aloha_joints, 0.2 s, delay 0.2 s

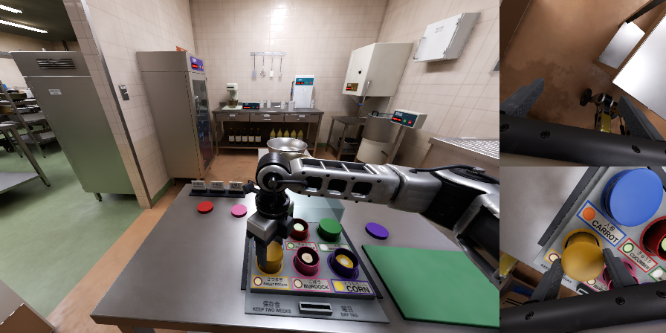R joints 87 28 -87 106 -90 95 33, 395 -73 73, -3 -3 -100, 71 -70 0, 59. L joints 111 94 -79 118 -81 112 41, 308 428 219, 14 4 -99, 26 -96 -1, 110. Torso joints 377. Base. Camera 132 -6 430, 89 -6 -45, -7 -100 0
[1.932, 1.636, -1.376, 2.064, -1.420, 1.963, 0.709, 1.00, 1.523, 0.492, -1.510, 1.855, -1.578, 1.653, 0.574, 0.53, 0.377, 0.000, 0.000, 0.000]

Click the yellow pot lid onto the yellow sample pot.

[1.932, 1.636, -1.376, 2.064, -1.420, 1.963, 0.709, 1.00, 1.492, 0.568, -1.498, 1.961, -1.663, 1.556, 0.597, 0.46, 0.377, 0.000, 0.000, 0.000]
